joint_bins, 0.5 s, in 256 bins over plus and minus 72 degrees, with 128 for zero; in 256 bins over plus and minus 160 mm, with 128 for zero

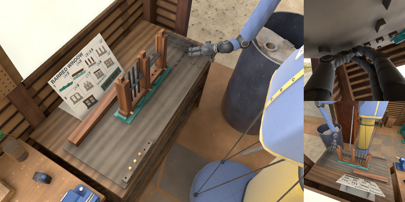R joints 45 70 -120 99 45 -32 20, 590 -596 49, 82 -11 -57, 37 85 37, 0, tips 0 -10 175, 15 13 178, -15 0 174. Torso joints 936. Base. Camera 345 605 1239, 22 -51 -83, -91 -41 0

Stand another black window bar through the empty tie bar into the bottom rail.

150 145 140 143 59 134 160 0 128 128 128 128 128 128 128 128 128 128 128 128 128
